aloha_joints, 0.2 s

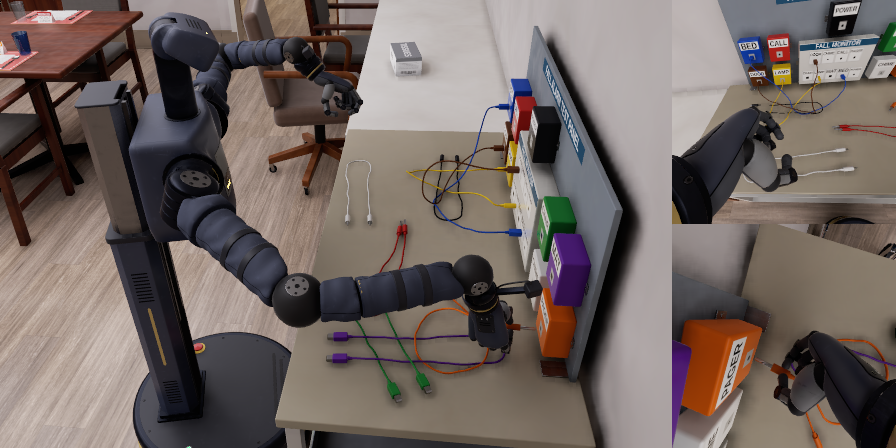R joints 69 54 -63 62 -100 71 -55, 686 -432 49, 57 59 -56, -15 -60 -79, 1, tips 17 34 106, 19 56 108, 6 45 63, -10 43 56, -22 42 50. L joints 124 87 -104 132 91 -59 63, 438 247 223, 3 -50 -87, -100 -7 1, 14, tips 17 -26 107, 18 -68 108, 6 -44 74, -10 -40 66, -21 -39 59. Torso joints 592. Base. Camera 266 -1288 941, 7 82 -57, 99 -12 -4
[2.158, 1.515, -1.816, 2.296, 1.582, -1.034, 1.102, 0.15, 0.017, -0.026, 0.107, 0.018, -0.068, 0.108, 0.006, -0.044, 0.074, -0.010, -0.040, 0.066, -0.021, -0.039, 0.059, 1.203, 0.944, -1.091, 1.080, -1.753, 1.234, -0.962, 0.01, 0.017, 0.034, 0.106, 0.019, 0.056, 0.108, 0.006, 0.045, 0.063, -0.010, 0.043, 0.056, -0.022, 0.042, 0.050, 0.592, 0.000, 0.000, 0.000]

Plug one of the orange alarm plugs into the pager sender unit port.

[2.159, 1.516, -1.816, 2.296, 1.582, -1.034, 1.102, 0.15, 0.017, -0.026, 0.107, 0.018, -0.068, 0.108, 0.006, -0.044, 0.075, -0.010, -0.040, 0.066, -0.021, -0.039, 0.060, 1.212, 0.923, -1.094, 1.046, -1.759, 1.233, -0.983, 0.00, 0.018, 0.039, 0.104, 0.020, 0.050, 0.105, 0.006, 0.045, 0.063, -0.010, 0.043, 0.056, -0.022, 0.042, 0.050, 0.592, 0.000, 0.000, 0.000]
